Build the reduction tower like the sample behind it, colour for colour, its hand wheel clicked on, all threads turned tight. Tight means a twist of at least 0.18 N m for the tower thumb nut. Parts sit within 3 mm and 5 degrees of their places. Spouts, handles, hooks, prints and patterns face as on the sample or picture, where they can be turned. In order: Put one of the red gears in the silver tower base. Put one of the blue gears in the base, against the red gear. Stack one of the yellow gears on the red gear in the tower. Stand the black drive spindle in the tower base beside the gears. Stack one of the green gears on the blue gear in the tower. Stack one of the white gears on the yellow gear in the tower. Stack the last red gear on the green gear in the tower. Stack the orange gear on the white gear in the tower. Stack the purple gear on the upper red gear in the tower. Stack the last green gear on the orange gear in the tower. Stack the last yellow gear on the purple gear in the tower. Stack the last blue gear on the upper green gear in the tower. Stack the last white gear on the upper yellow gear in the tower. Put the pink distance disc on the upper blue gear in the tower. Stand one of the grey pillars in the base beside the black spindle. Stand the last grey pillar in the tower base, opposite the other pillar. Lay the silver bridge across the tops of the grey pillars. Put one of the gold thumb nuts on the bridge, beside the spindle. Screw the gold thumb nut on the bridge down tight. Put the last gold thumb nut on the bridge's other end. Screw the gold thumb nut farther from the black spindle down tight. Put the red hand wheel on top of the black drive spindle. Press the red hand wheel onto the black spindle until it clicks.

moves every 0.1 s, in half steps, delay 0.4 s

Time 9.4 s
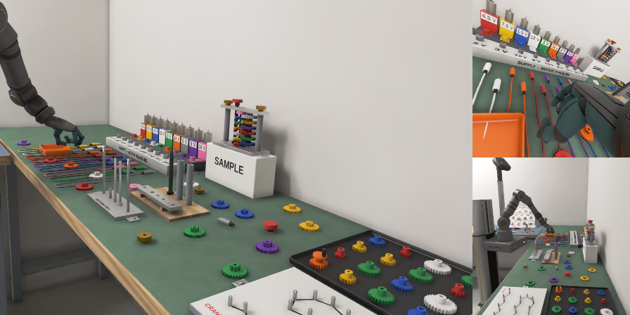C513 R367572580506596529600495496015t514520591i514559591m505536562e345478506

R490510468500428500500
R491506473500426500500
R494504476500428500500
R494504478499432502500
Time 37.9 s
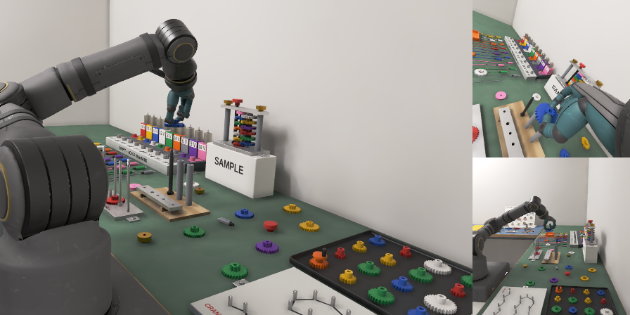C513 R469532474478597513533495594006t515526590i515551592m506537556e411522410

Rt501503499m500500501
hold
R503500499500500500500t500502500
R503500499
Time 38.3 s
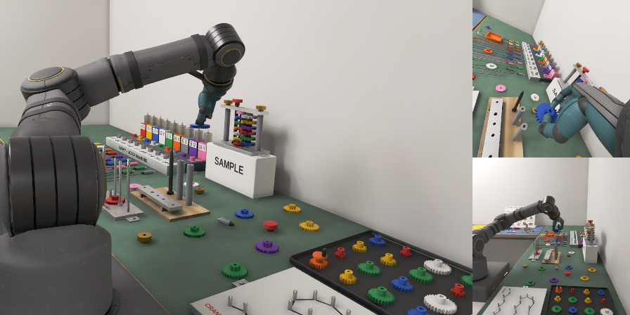C513 R482532476475597507509495599006t515526590i515551592m506537556e427515417

hold
hold
Re498466486
Re498432470
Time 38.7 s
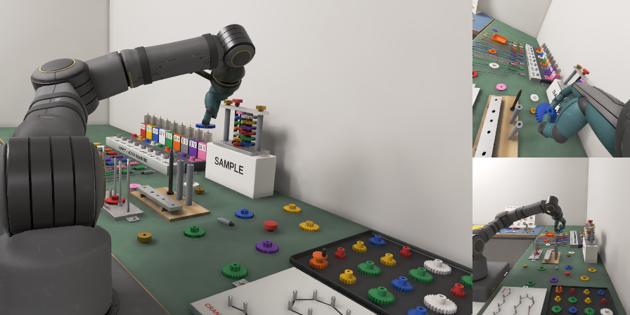C513 R484532477475597507504494600006t516525590i515551592m506537557e430512417

Re501410455
Re511408449
Rt501504498e520412445
Ri501496498m500500499e530416441
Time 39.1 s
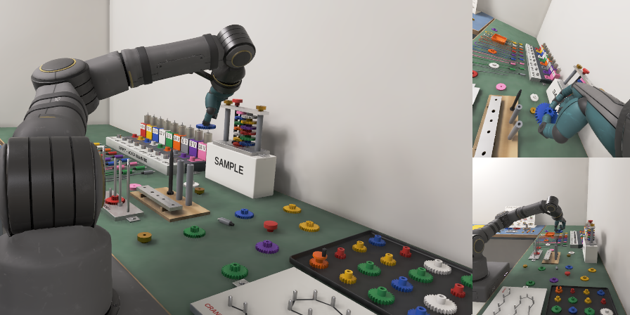C513 R485532477475597507505494600006t515525591i515551592m506537557e430511416

Rt501505498e538424441
Rm500500498e546432443
Rt500505498i501495498e550442443
Rm500500498e553450446
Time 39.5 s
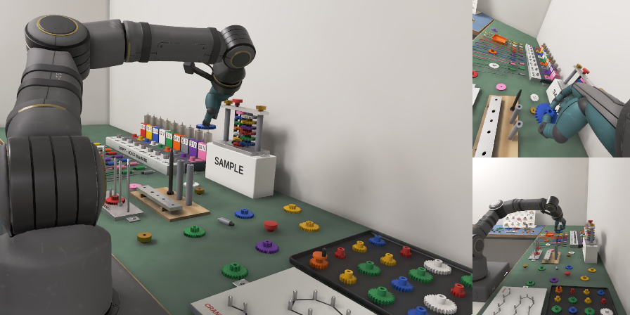C513 R484532477475596507505494600006t515525591i515551592m506537557e431495408

Rm500501498e553460451
Re552468457
Rt500503499i500497498e549476462
R503498499500500500500i500497499m500500501e544482467
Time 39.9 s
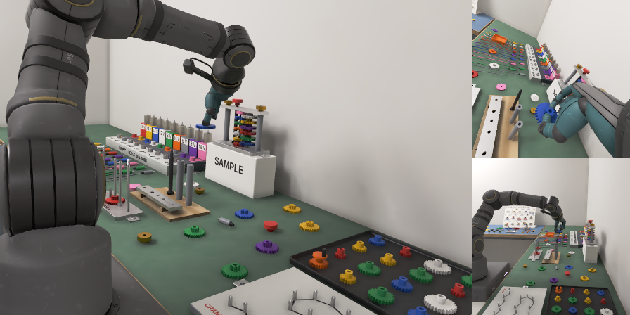C513 R484532477475596506504494600006t516526590i515550592m506537555e439482397

Rt500502499m500499503e542488472
R500498500e538490475
Re527494483
hold
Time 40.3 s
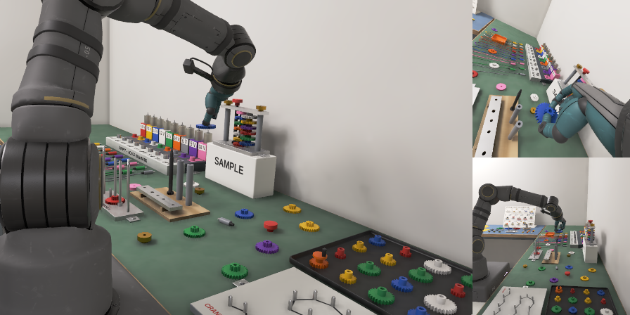C513 R484532477475597507504494600006t516526590i515550592m506538553e448476389

hold
hold
hold
R490508502504502502500
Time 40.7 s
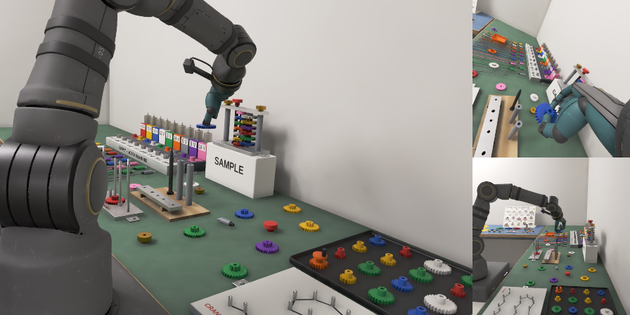C513 R485532477475597506505494600006t516525590i515551592m506537556e455474384

R475516505507506504500
R457526509513512505500
R444530512517516507500
R439534509518522505500
R440534507516526504500
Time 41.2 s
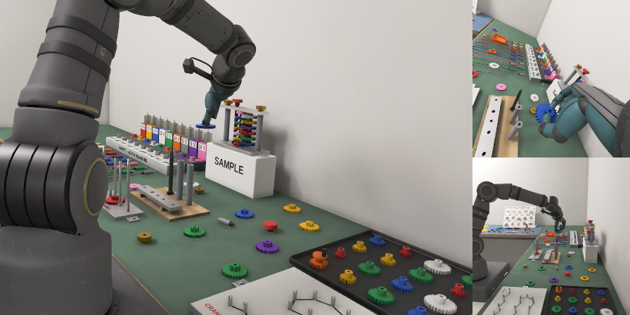C513 R484532477475596507505494600006t516525590i515551592m506537556e455474384

R444532503514530503500
R452530497511534501500
R456524493509536500500
R462518491505536498500
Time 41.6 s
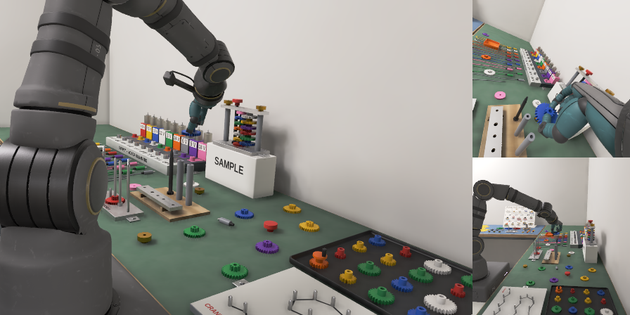C513 R475537479473594518514485598006t516525590i515551592m506537556e453472379

R468512488504536497500
R470510484499536497500
R469504482496536498500
R465502480493538501500
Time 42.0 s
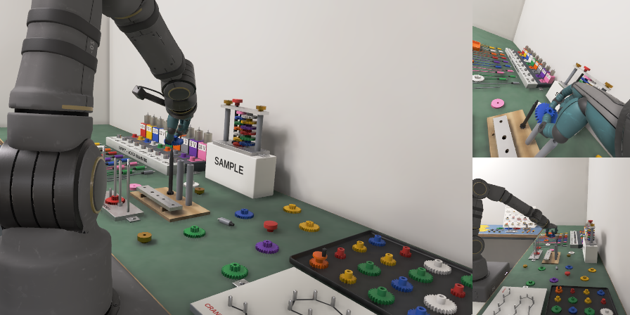C513 R465543480477592531534478592006t516525590i515551592m506537556e451470374

R458498476490538502500
R453492473489538503500
R446488470486536506500
R440486469485532508500
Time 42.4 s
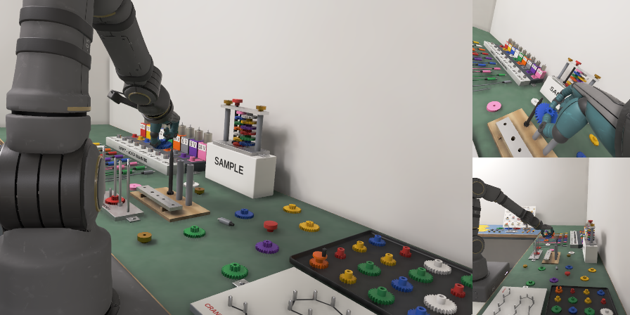C513 R459545478486592536553476581006t516525590i515551592m506537556e449469371

R441484470484526510500
R447486472486520509500
R459488479489512508500
R470492484492508507500
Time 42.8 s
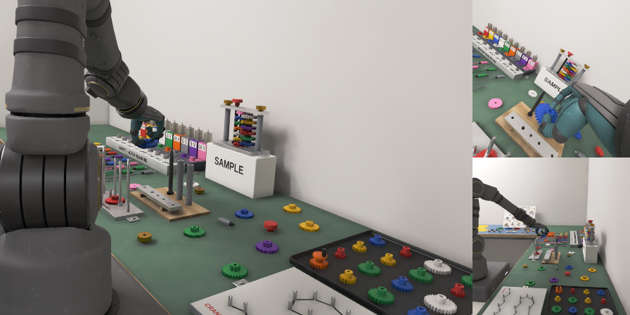C513 R451544473492594532571482568006t516525590i515551592m506537556e447469369

R484494492
R493496496
hold
hold
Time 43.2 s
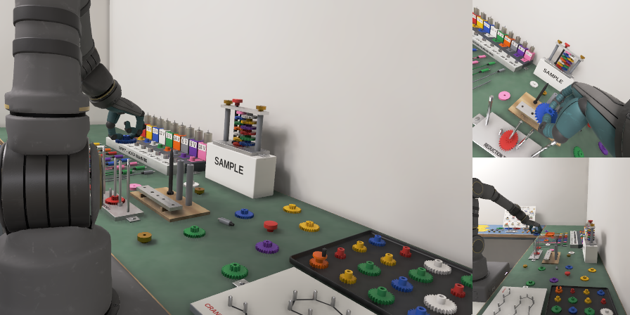C513 R441542468491596525581492559006t516525590i515551592m506537556e446469369

hold
R503510499
R503522499
R503538499
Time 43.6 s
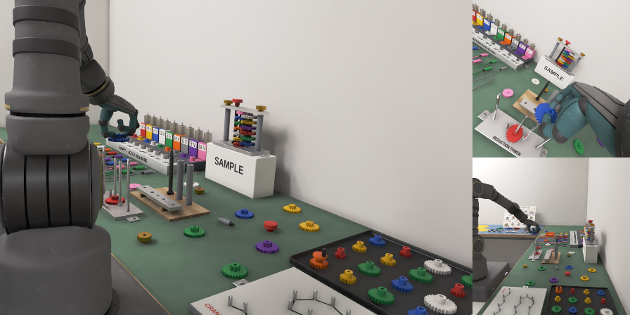C513 R438541467490597524582495557006t516525590i515551592m506537556e445469369

R503544499
R503538499
R503528499
R503514499
R503506499
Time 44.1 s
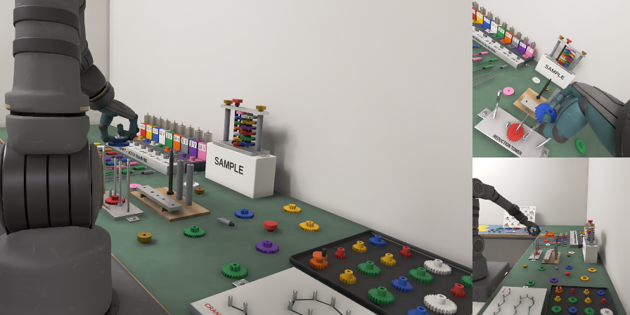C513 R438544467490597524582495557006t516525590i515551592m506537556e445469370

hold
hold
hold
hold
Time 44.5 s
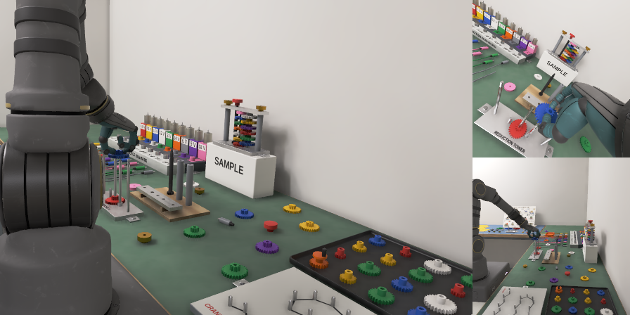C513 R438550467490597524582495557006t516525590i515551592m506537556e444470373

hold
R504500500
R508502502
R509504500
R507508499
R504510500
R503510499
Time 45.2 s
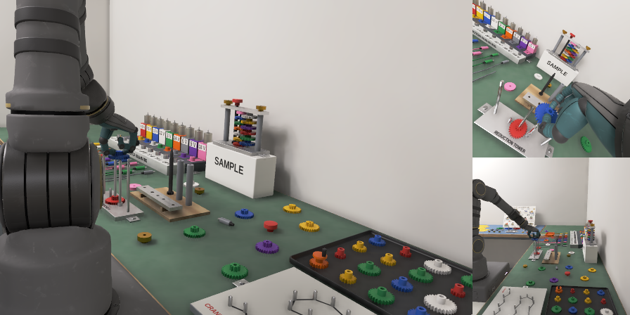C513 R438551467490597524582495557006t516525590i515551592m506537556e444470373

R503510499
R503510499
R503508499
R503504499
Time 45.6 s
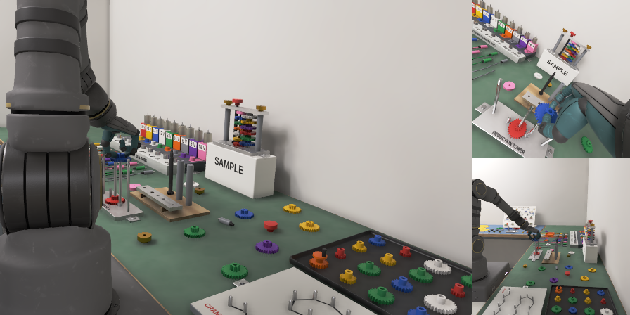C513 R439552467490597524582495557006t516525590i515551592m506537556e444470373

hold
hold
hold
R502508501e490502502
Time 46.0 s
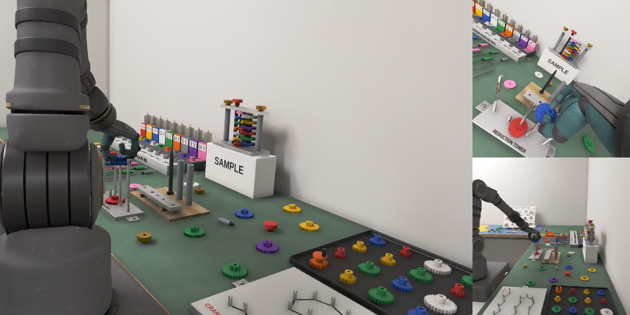C513 R439554467490597524582495557006t516525590i515551592m506537556e443470374

R502520501
R502540501
R503558499
R503574499
R503578499
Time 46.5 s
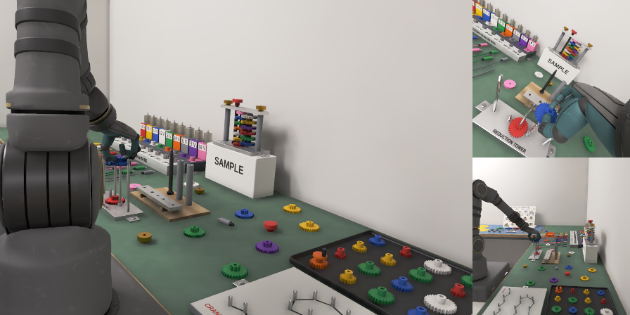C513 R439554467490597524582495557006t516525590i515551592m506537556e443470374

R503568499
R503554499
R502540501
R502528501
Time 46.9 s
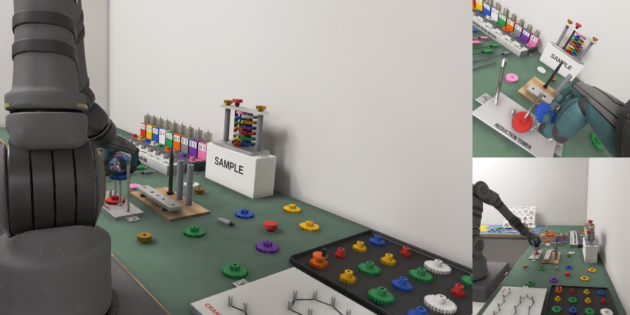C513 R439564467490597524582495557006t516525590i515550592m506537556e440472379

hold
R503506499
hold
hold
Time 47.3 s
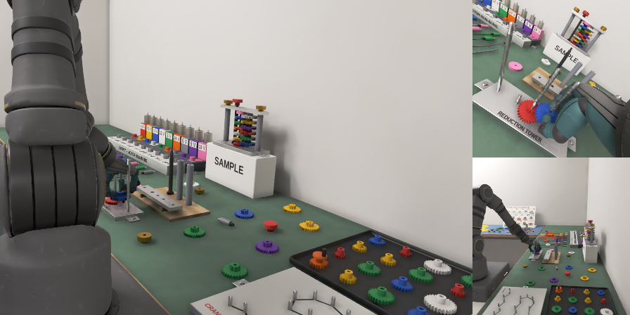C513 R439575467490597524582495557006t516525590i515550592m506537556e436476385

hold
R503498499t500501500i500499499
Rt499500500i500499500
R502496501t500499500i500501500
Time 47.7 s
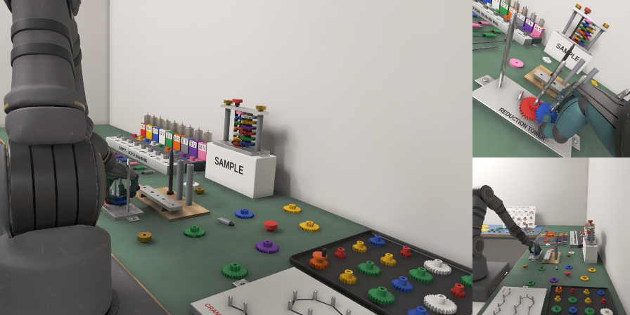C513 R439577467490597524582495557006t516525590i515550592m506537556e435476386

R502492501t500498500i500502500
R503480499t500497500i500503500
R503464499t500497500i500503500
R503432499t499496500i499506499m500500502
R503402499t499499500i499504499m500500504
R503388499m500500505
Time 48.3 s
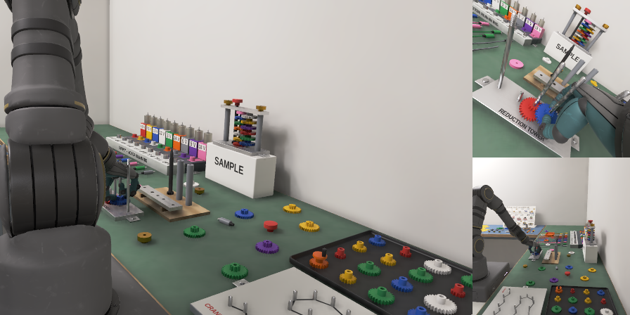C513 R439576467490597524582495557008t515524590i515552593m506537556e435476386

R509392500t499500500i500502500
R527418505499496502500i500501500m500500502
R554442510499492502500m500500501
R589460515502488501500
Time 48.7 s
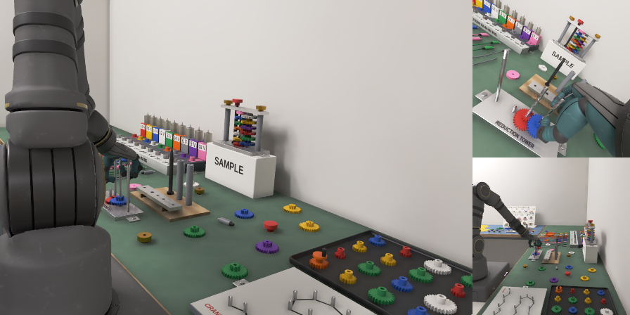C513 R439563467490597524582495557014t515520590i514558592m506536559e439473380

R620464520502484501500
R644468518502480501500m500500501
R650472515502480501500
R631480507503482499500
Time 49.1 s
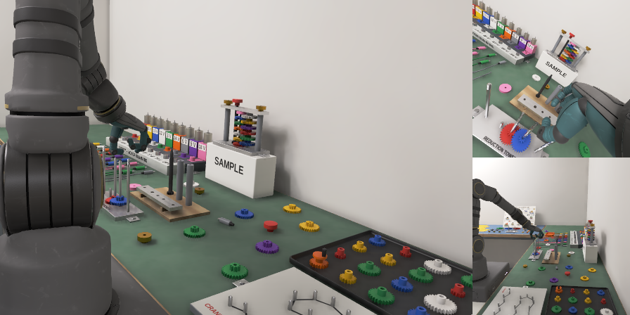C513 R445549469488597523580495560015t514520590i514559592m505536562e445470372

R606490503503486499500
R589494501501488498500
R583496500500488500500
R581500497500488500500
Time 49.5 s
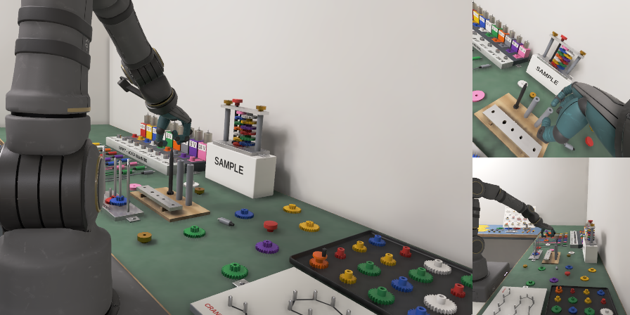C513 R469544472485596522573496568015t514520590i514559592m505536563e449469370

R580504494502488501500
R578508493502490501500
R583508491500488500500
R605518485500486500500
